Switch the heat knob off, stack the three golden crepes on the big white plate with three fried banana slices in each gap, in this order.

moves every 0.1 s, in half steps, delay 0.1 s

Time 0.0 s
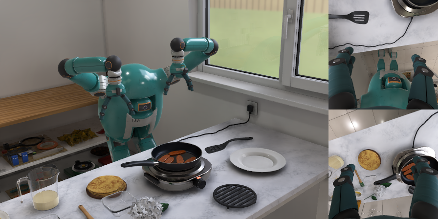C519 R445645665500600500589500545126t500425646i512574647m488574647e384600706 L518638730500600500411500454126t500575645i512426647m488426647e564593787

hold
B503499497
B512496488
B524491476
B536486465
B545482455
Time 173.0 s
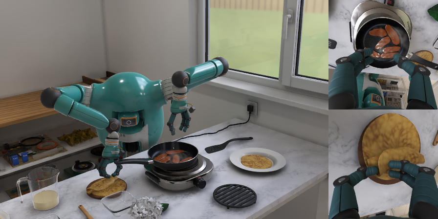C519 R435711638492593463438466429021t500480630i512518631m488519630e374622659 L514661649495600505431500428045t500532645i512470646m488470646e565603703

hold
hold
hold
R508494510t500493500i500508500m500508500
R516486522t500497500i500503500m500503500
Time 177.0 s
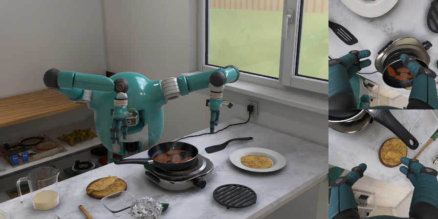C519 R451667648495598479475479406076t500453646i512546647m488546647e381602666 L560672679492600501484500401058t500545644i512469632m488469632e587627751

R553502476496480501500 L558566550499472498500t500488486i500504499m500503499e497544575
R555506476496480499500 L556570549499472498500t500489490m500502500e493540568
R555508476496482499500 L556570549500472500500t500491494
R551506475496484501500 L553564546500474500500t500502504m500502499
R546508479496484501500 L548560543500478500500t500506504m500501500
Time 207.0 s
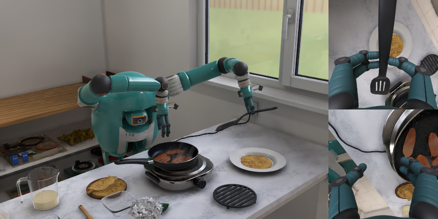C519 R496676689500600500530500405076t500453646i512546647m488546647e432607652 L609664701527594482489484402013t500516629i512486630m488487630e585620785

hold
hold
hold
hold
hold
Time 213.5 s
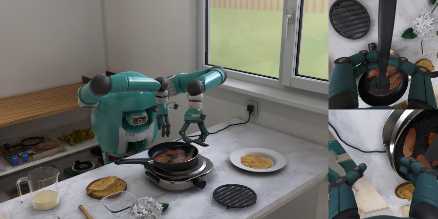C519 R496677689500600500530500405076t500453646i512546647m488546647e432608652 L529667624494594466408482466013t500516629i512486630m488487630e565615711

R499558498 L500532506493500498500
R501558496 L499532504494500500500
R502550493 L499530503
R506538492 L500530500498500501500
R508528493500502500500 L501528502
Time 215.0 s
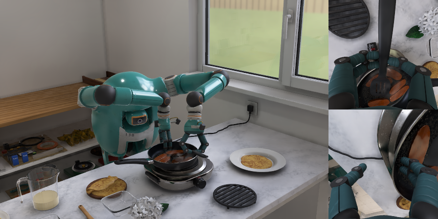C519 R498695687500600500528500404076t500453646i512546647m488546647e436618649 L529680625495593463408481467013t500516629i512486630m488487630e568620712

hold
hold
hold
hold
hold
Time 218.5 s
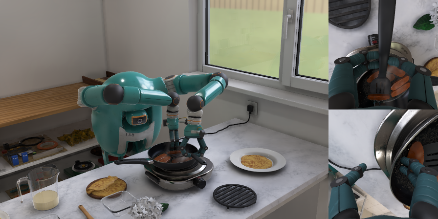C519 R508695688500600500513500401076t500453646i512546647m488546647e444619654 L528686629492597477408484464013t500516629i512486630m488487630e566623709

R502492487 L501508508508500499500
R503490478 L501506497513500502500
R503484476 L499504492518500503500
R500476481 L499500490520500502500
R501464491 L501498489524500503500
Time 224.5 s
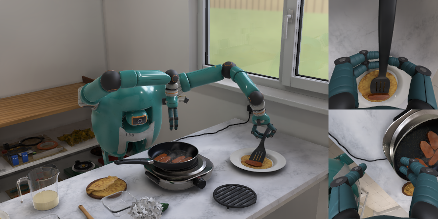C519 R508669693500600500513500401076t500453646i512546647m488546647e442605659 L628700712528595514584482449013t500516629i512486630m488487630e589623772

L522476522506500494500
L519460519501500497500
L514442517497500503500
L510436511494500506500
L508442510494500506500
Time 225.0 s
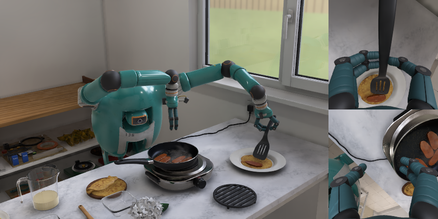C519 R508669693500600500513500401076t500453646i512546647m488546647e442605659 L633688717531594517584482448013t500516629i512486630m488487630e588622776

L506464504
hold
hold
hold
hold
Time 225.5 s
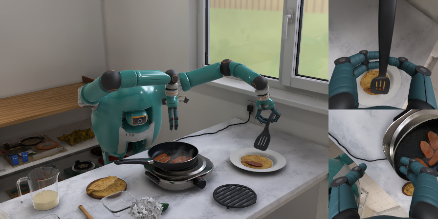C519 R508669693500600500513500401076t500453646i512546647m488546647e442605659 L634682718529595515584482449013t500516629i512486630m488487630e587621777

R486502496500490500500 L484482484502512499500
R472504490500480500500 L470464466501524497500
R462506485502474499500 L459450452501532496500
R457508484502470499500 L456446449503536495500
R455510485500468500500 L455444447503538495500
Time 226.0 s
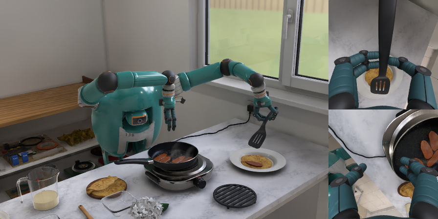C519 R503670692500600500525500403076t500453646i512546647m488546647e438606655 L629676711532594511575482437013t500516629i512486630m488487630e587620776

R457508484500468500500 L455446447503536495500
R459508484500470500500e460504481 L450448445503536495500i500512495
R462508485500472500500 L442452443502538493500
R468510487500476500500 L432458440500536494500
R475510489500482500500 L425466438500534494500e496484463
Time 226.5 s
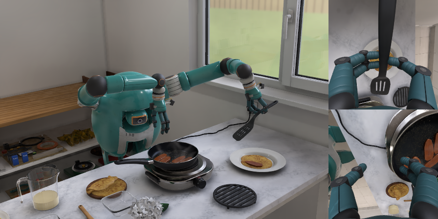C519 R491672687500600500554500416076t500453646i512546647m488546647e425609649 L614660695540592499544480413013t500516629i512486630m488487630e587617768

R482510491500486500500 L419476438500532494500e493478460
R489510493500490500500 L413484438499530492500
R492508496500492500500 L411488439499528492500
R494508496500494500500 L411490441498528492500
R494508494500494500500 L411492441498528494500
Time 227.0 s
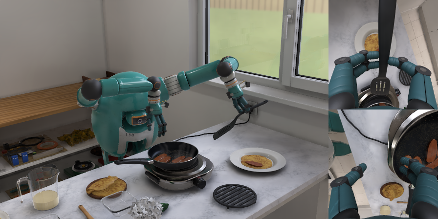C519 R487675685500600500562500422076t500453646i512546647m488546647e423611647 L593655679544589488518477404013t500516629i512486630m488487630e586613758

R494510494500494500500 L411490441500528494500
R494510494500494500500 L411490441499528492500e477480436
R494508496500494500500 L411490439498528492500e473478437
R494508496500494500500 L411490441498526492500e470482434
R494510496500494500500 L411490441498526494500e465486431
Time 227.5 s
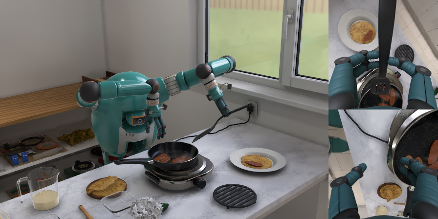C519 R485677683501600500567500426076t500453646i512546647m488546647e420613646 L567652661546585474489476404013t500516629i512486630m488487630e579608737

R494512494500492500500 L411494441498528494500e462488435
R494516494500492500500 L414498444498528492500e461490439
R496528493500494500500 L428514454497524490500
R498544492500494500500 L443532468494520489500
R499552492500494500500 L463548483495516491500
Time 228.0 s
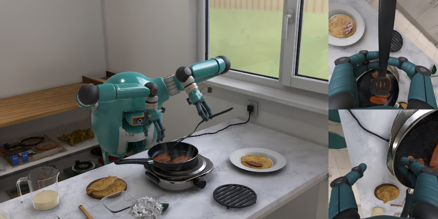C519 R484681682500600500571500430076t500453646i512546647m488546647e419616644 L546652647544581462466476409013t500516629i512486630m488487630e571606724

R501550491500494500500 L478548490496512493500
R503544491e503520495 L491540497
R503536489500496500500 L496532501
R502520493 L501516502498500501500
L500506500
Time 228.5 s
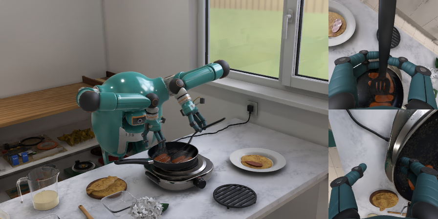C519 R484695679500600500575500434076t500453646i512546647m488546647e420624642 L540663644545578456457476413013t500516629i512486630m488487630e570610719

hold
hold
hold
hold
hold
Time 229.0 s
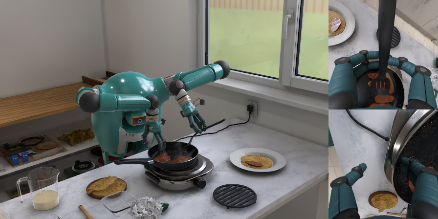C519 R484695679500600500575500434076t500453646i512546647m488546647e420623642 L540664644545577456457475413013t500516629i512486630m488487630e570610719

hold
hold
hold
hold
hold
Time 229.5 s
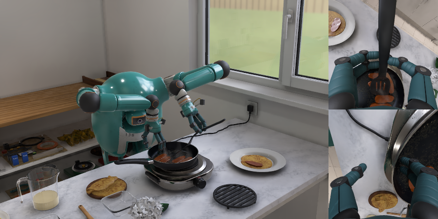C519 R484695679500600500575500434076t500453646i512546647m488546647e420623642 L540664644545577456457475413013t500516629i512486630m488487630e570610719

hold
hold
hold
hold
hold
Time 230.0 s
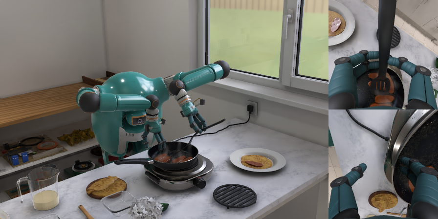C519 R484695679500600500575500434076t500453646i512546647m488546647e420623642 L540663644545577456457475413013t500516629i512486630m488487630e570610719

hold
hold
hold
hold
hold
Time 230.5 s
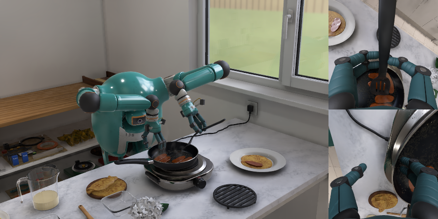C519 R484695679500600500575500434076t500453646i512546647m488546647e420623642 L540663644545577456457475413013t500516629i512486630m488487630e570610719

hold
hold
hold
hold
hold
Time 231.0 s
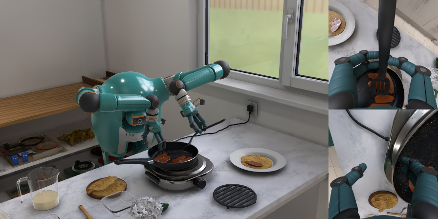C519 R484695679500600500575500434076t500453646i512546647m488546647e420623642 L540663644545577456457475413013t500516629i512486630m488487630e570610719

hold
Li500513493
hold
hold
hold
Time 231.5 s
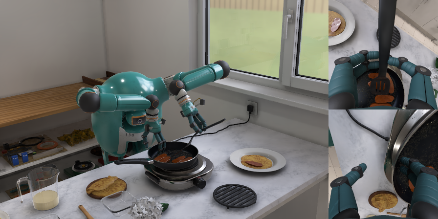C519 R484695679500600500575500434076t500453646i512546647m488546647e420623642 L540663644545577456457475413013t500516629i512486630m488487630e570610719

hold
hold
hold
hold
hold
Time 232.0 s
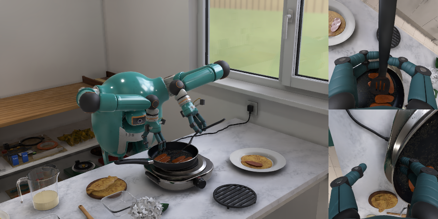C519 R484695679500600500575500434076t500453646i512546647m488546647e420623642 L540663644545577456457475413013t500516629i512486630m488487630e570610719

hold
R491500486500492500500 L500506500
R483500472500484500500 L503512501
R479500467500482500500 L502516499
R481500468500482500500 L502514499
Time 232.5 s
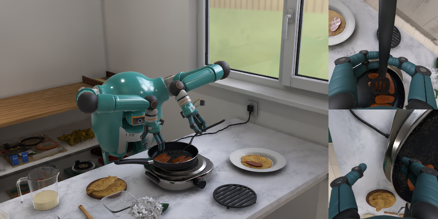C519 R483695676500600500578500438076t500453646i512546647m488546647e417624642 L540665644545577456457475413013t500516629i512486630m488487630e570611719

R484500471500484500500 L500512500501500502500
R489500472500486500500 L502510499
R491500471500486500500 L502510499503500501500
R492500475500486500500 L502510499503498503500
R495500485 L504516499506494511500
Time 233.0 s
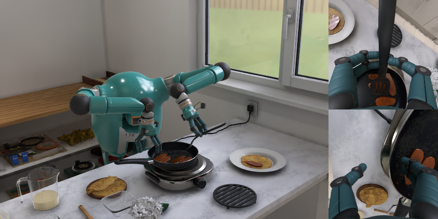C519 R478695667500600500587500452076t500453646i512546647m488546647e409625640 L541668644544579457458476413013t500516629i512486630m488487630e571613719

L506524498509492516500
R500500500 L505530496513490519500
L501532496513490521500e501508496
L497532497513492521500e500512494
L494530500511494522500e503514497
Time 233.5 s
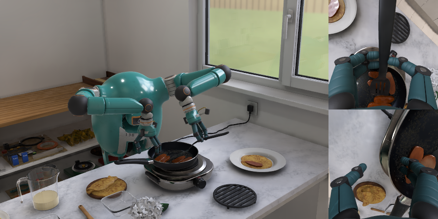C519 R478695666500600500588500453076t500453646i512546647m488546647e408625640 L541676644534589468469479407013t500516629i512486630m488487630e571616718

L492532501511494520500e505520496
L492528501510496518500e506518498
L487528504509498516500
L483522507507500515500
R502500499 L482516510506500511500
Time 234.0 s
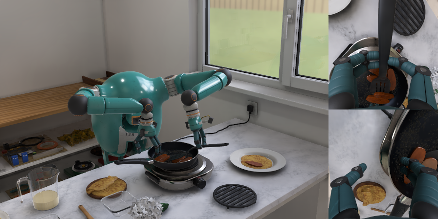C519 R478695666500600500588500453076t500453646i512546647m488546647e408625640 L539683644520595478476483405013t500516629i512486630m488487630e572620717

R506498498 L484510509505500509500
R513496494 L491506505506500511500
R520492489 L503502497506500513500
R518482490 L509500495507500517500
R513472494 L509498495510500518500
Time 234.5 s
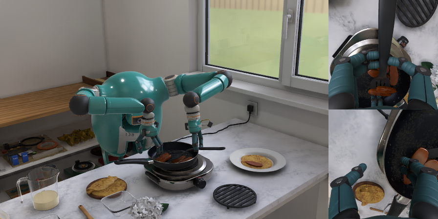C519 R481693664500600500588500453076t500453646i512546647m488546647e411625641 L536686646508598483478486404013t500516629i512486630m488487630e573623717

R505462496 L509502495512500523500
R498458501 L509504495513500527500
R493454504 L511504496512500523500
R486452509e486466509 L511498494510500518500
R477448512 L509492495506500513500
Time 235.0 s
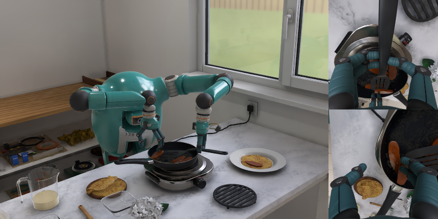C519 R481684664500600500588500453076t500453646i512546647m488546647e410620642 L538687645489599493480491402013t500516629i512486630m488487630e574626717

R469446514 L509486495502500508500
R468446517 L511480494501500504500
R470454516 L509484495
R482472510
L502498499
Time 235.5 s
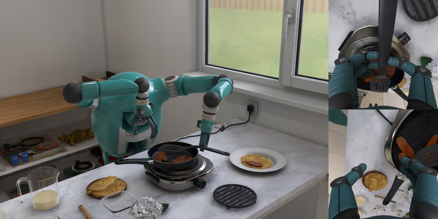C519 R473669668500600500588500453076t500453646i512546647m488546647e402612644 L540683643482598497481493402013t500516629i512486630m488487630e574627716

hold
Li500512495
hold
L500500500501500502500
hold
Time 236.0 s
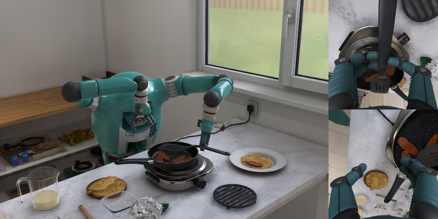C519 R473669669500600500588500453076t500453646i512546647m488546647e402612644 L541683643483598497481493402013t500516629i512486630m488487630e574627716

hold
hold
hold
hold
hold
